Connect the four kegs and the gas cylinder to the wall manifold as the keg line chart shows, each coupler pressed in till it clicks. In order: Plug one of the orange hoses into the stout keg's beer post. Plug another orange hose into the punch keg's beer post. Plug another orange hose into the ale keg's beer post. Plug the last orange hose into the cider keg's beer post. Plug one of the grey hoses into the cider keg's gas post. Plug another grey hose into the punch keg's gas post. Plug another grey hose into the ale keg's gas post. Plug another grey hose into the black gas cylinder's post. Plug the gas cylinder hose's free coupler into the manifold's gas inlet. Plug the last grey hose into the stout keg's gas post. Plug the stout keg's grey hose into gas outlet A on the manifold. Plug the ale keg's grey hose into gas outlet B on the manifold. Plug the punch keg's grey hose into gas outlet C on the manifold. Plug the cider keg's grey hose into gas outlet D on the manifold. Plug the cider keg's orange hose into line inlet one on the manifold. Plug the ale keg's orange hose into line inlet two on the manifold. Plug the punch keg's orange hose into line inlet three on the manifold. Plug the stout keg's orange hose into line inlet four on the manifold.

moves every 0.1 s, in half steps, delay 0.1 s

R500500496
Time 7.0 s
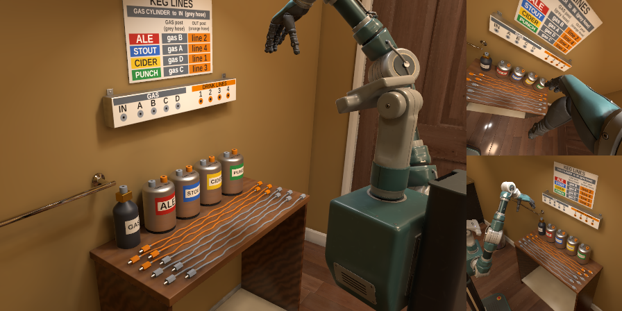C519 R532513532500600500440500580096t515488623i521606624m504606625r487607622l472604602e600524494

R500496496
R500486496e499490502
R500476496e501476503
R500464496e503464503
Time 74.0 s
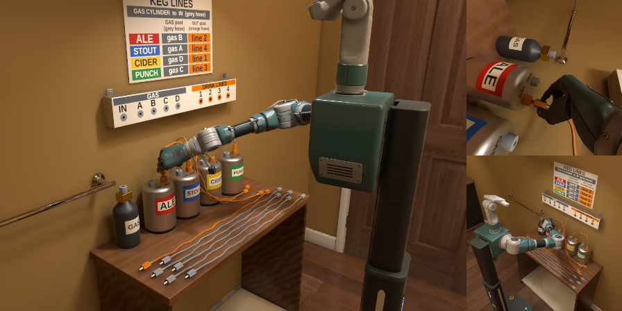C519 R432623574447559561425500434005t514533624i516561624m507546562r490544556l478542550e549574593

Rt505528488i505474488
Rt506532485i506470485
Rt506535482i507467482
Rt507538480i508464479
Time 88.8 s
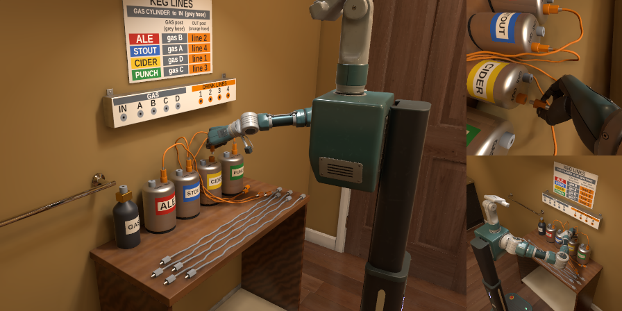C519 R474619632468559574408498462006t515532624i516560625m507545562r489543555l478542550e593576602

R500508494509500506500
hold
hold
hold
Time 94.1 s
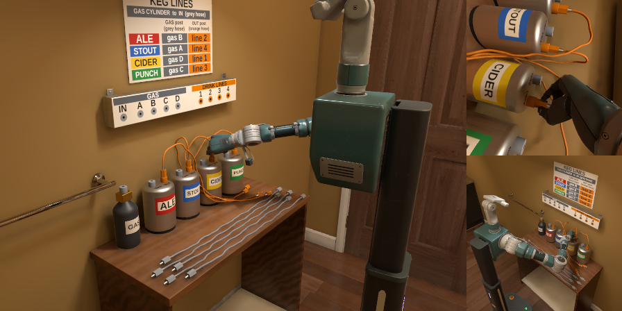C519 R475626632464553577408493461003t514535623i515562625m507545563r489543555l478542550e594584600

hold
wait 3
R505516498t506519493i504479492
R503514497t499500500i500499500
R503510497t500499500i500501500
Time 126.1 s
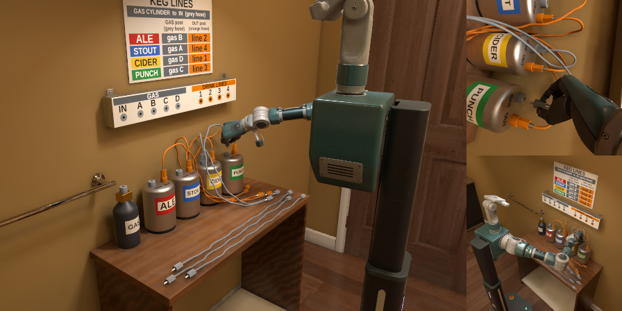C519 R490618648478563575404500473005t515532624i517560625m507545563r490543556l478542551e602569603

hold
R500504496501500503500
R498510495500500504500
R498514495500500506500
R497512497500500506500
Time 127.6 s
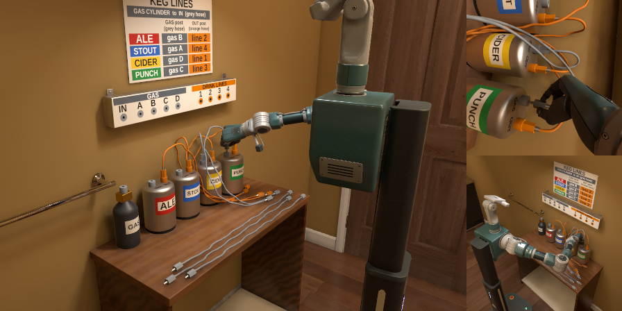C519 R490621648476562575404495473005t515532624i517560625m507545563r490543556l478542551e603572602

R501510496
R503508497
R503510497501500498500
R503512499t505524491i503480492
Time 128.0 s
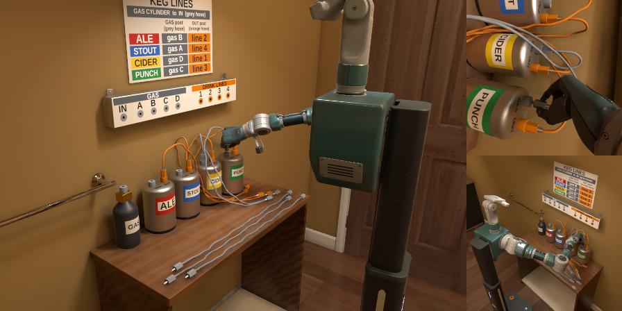C519 R490623648475562575404495472005t515532624i516560625m507545563r490543556l478542551e603572602

Rt506528488i504476489
Rt506531486i504472487
Rt507535483i506469484
R503504497t507538480i507466481
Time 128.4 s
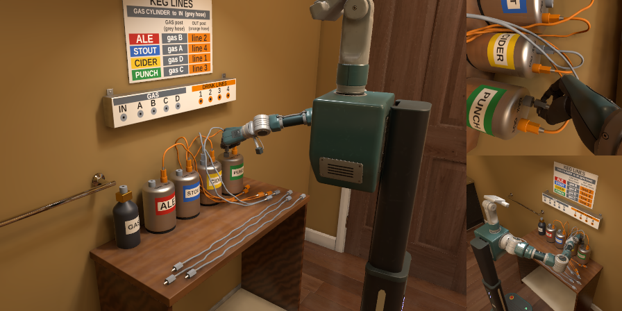C519 R490624648476562575404496472005t515533624i516560625m507545563r490543556l478542551e602573602

Rt508539479i508464479
hold
R501504496
hold
R501508496
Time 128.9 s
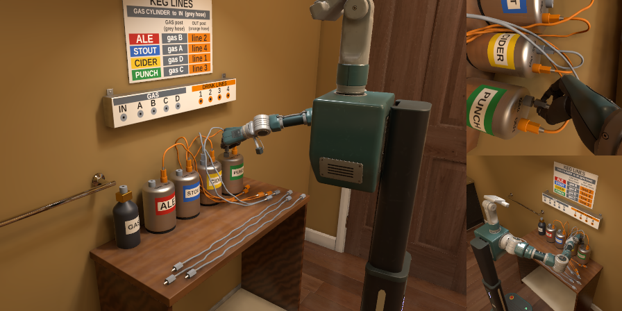C519 R490624648476562575404496472004t516534624i516560625m507545563r490543556l478542551e602573602

R503514497
R505518498
R504522500
R506526500
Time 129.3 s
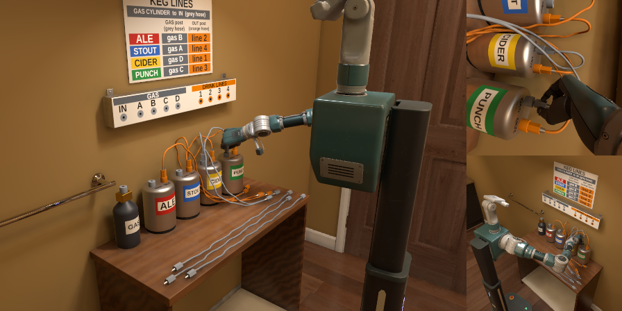C519 R490624648475561575404495472004t515534624i516560625m507545563r490543556l478542551e602573602

R508528501
R508526501499502497500
hold
hold
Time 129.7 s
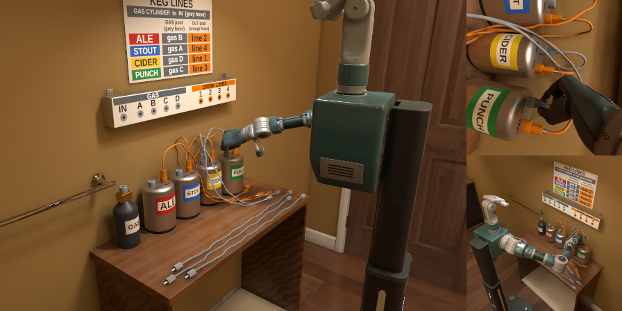C519 R490626648475561575404494472003t513535623i515561625m507545563r490543556l478542551e602574602

R506516500t508529487i506470486
R504512500t503510497i502489497
R504510500t500499500i500501500
R503504499t500499500i500501500
R501498498t501498500i500501500
R500488494t500497500i500500499
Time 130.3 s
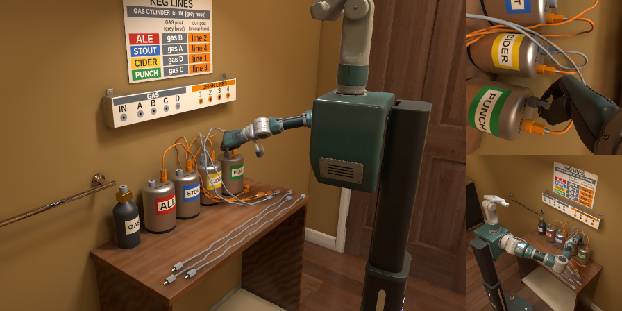C519 R490627648476562575404496473006t513534623i515564625m507545563r490543556l478542551e602574602

R503484486t500497500i500502500
R507480477
R510480465497500501500i500501500
R511480451494502500500t501497500m500499503r500498502l500499502
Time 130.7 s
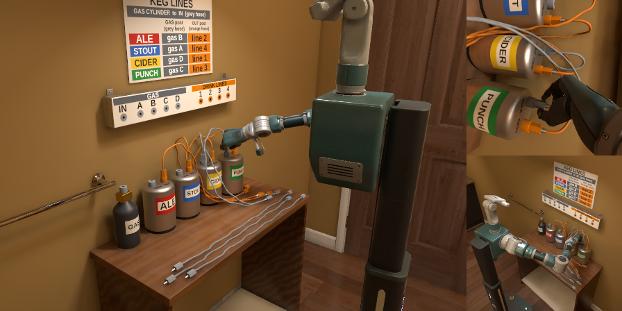C519 R491624646476562575404496473010t513530623i515566625m507545563r490543556l478542551e604573602

R511482435489506500500t501497501i500499500m500498507r500499503l500499503
R510486420484508502500t502498501m499498507r500498507l501498506
R511496407478512502500i500499500m499500506r500500505l501499503
R510502403473514502500i500501500m499500505r500499503
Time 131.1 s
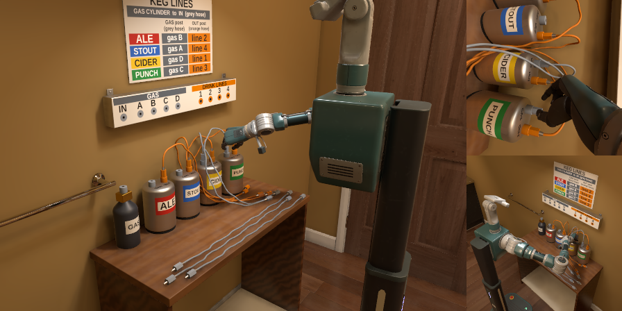C519 R493621634478567571403493477012t514527624i515566625m507543569r490542559l478540554e607572601

R506508399471514502500m500500502r500500502l500500502
R504510398471514503500m500500502r500500502e489506500
R498512396469516503500i500499500m500500502r500500502
R493510398469516503500r500500502l500500502
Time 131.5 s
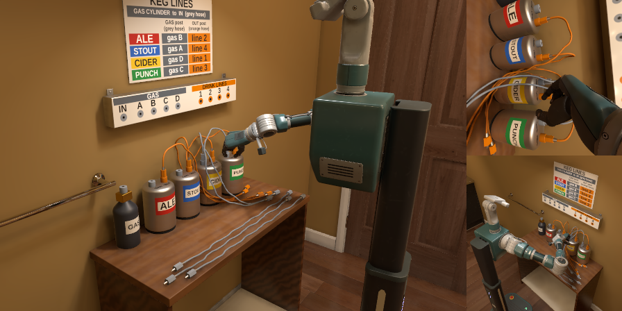C519 R495623613483580558401488488013t515527624i515567625m506543573r490541564l478540557e607573601

R489512397470514501500
R487514398471514502500r500499501l501500501
R484516399471516503500
R484514399469516503500l501499501
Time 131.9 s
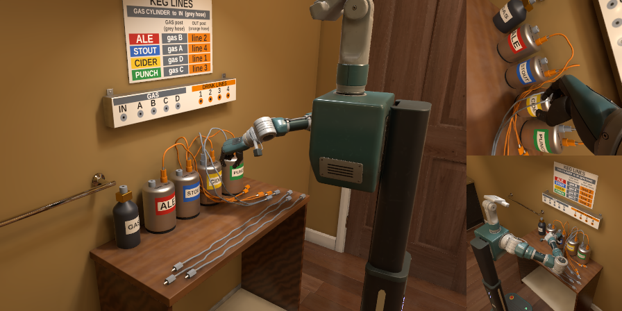C519 R493626592487590541401485502012t515527624i515566625m506543574r490541566l478540559e601579601

R486514400469514503500
R486514400471514502500
R484516399471516502500e453544483
R484516399471516503500
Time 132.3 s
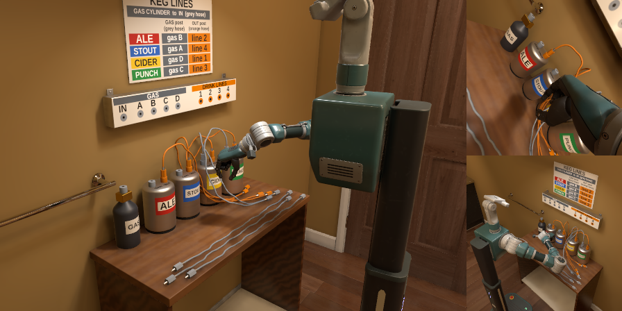C519 R490630571489597522402485516012t515527624i515566625m506543574r490540566l479539560e592589598

R484516399471514503500
R486516400469514503500
R483518401469514503500
R480522404471514503500
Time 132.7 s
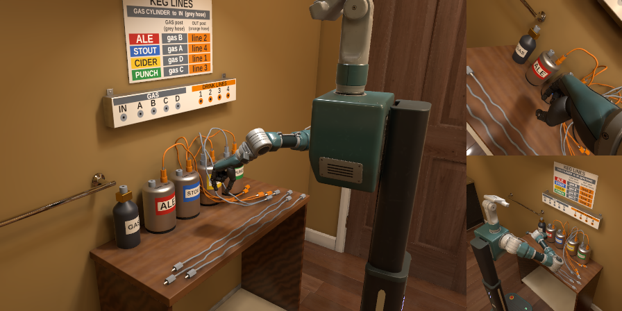C519 R486633550488599502405488530012t515527624i515566625m506543574r490540566l479539560e582599592

R474528408471516502500e460552454
R468532412469516503500e462550450
R462538416471514503500e466550446
R456544420471514503500e472550441
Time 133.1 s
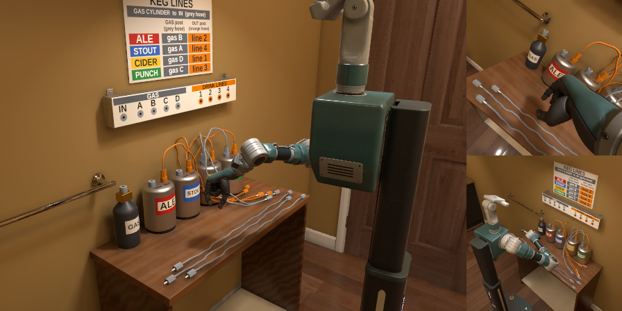C519 R481638531486597482409494542012t515527624i515566625m506543574r490540566l479539560e573610582

R452546425471516503500
R450550426471516503500
R450552431471514503500
R452556438471514503500
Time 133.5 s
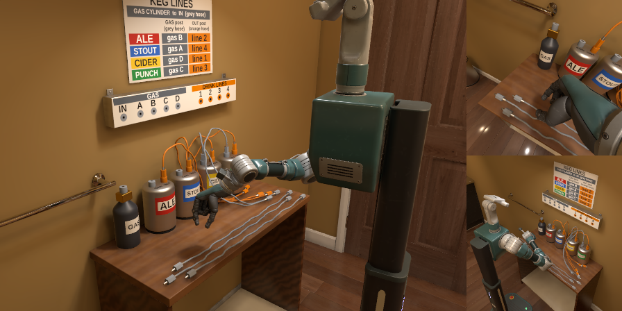C519 R471648514481591463414503551012t515527624i515566625m506543574r490540566l479539560e567621569

R457560451473514502500e490528449
R463560464477512504500e494522457
R471554480484508502500e497516469
R480546490490506503500e500510478
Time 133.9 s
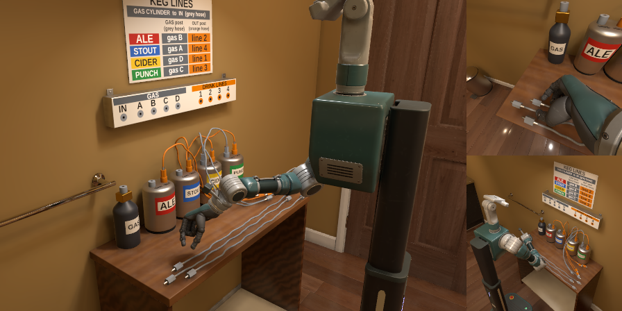C519 R461659503476582448419512558012t515527624i515566625m506543574r490540566l479539560e564627558

R488532497495504502500
R494520500
R497508501
R500502500
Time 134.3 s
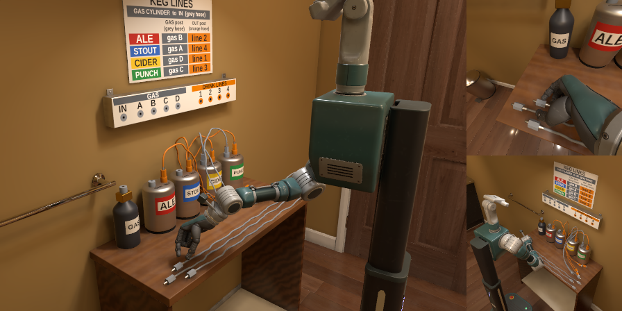C519 R458667502473579445421515559012t515527624i515566625m506543574r490540566l479539560e564628554

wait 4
R501500498
R500502500
hold
R501500498
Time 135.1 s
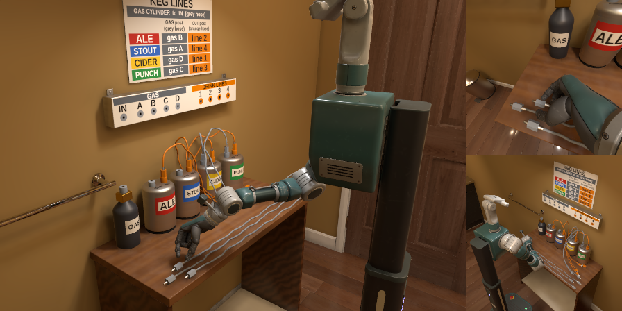C519 R458667503473579445421515559012t515527624i515566625m506543574r490540566l479539560e564628554

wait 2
R494506498
R490516498
R486528499
R486536499500502500500
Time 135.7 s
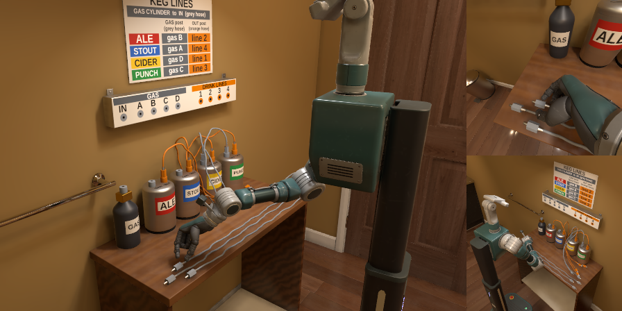C519 R457669503473579445421515559012t515527624i515566625m506543574r490540566l479539560e563628554

R489534500
R495530502
R497522501
R498514499
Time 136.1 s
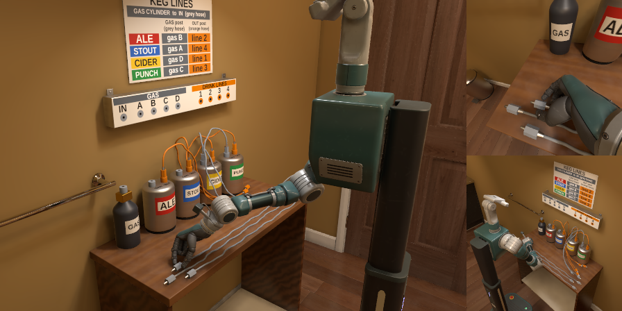C519 R454676503473579445421515560012t515527624i515566625m506543574r490540566l479539560e562629551

R501510498i499501500
R501510496i499503501
hold
Ri498504501
Rt500503500i499502501
Rt500505500i499499501
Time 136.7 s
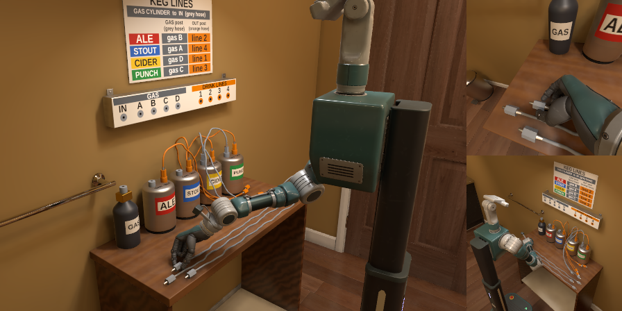C519 R454676504472579445421514560011t515527624i516563625m506543574r490540566l479539560e562629551

Rt500505500i500498501
Rt500501500i499502501
Rt501516495i502487495m500500498r500500499l500500499
Rt504531487i505473487m500500497r500500497l500500497
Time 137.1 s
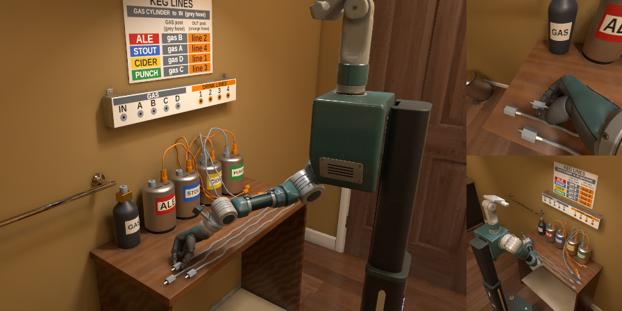C519 R454676504472579445421514560008t515530625i516562625m506543574r490540566l479539560e562629551

Rt505541479i507463479m500500497l501500497
Ri507465480m500500497r500500497
Rt505540479m500500497r500500497l501501497
R503504497i507465480m500500497
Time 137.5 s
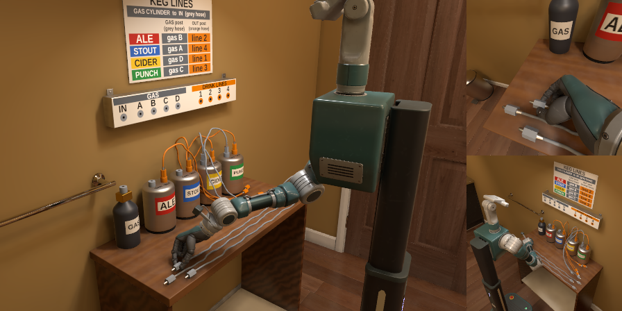C519 R454677503472579445421514560004t516532624i516560624m506543571r490540563l479539557e562629551

R501498496m500500497r500500497l500500498
R501486498m500500497r500501497l500500498
R500470500503500499500
R497452501507498498500t506533484i506470485m500500497r500501497l500501498e484486518
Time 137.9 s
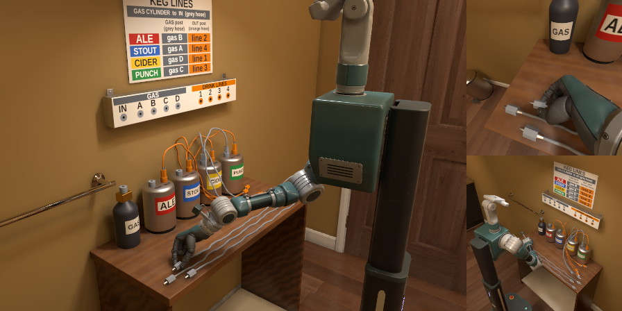C519 R454675503473579445421515560004t513533624i516560624m506544567r490540559l479540554e562629551

R494438500512496498500t506526489i504477490m500500497l500501498e475482520
R491430501519494495500t505518494i502485495r500501498l500501498e463478518
R491426501524492492500t506523491i504481492m500501498e452474513
R487422499532490491500t505521492i503482493r500501499l500501499e441466509
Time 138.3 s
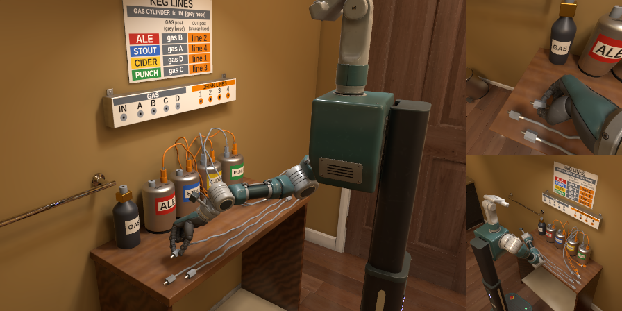C519 R453663504477585453420511559005t514532624i516560624m506544564r490541556l478541551e558626554

R487422499535490488500t505525490i503478490m500501499r499502499e433460506
R487424501537488489500t505528488i503474488
R487426506537488489500t506532485i506471485
R487430510539488489500t507536483i507468483
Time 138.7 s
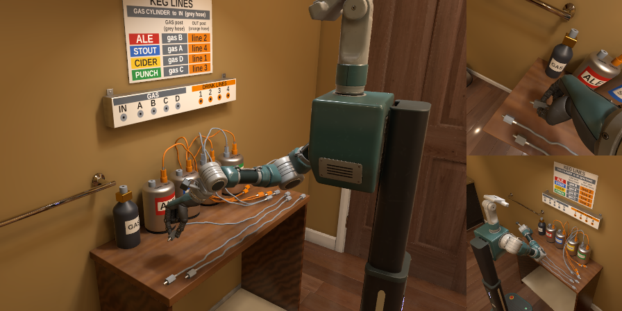C519 R450648506486595473416503554005t514533624i516560624m506545563r490543555l478542550e545619556

R489434513539490488500t506530488i505474488
R487440516539490488500t505523491i504480492m500501499
R487442516537488489500t504521492i503483493
R488444519537488489500t504520493i502483494e452442502
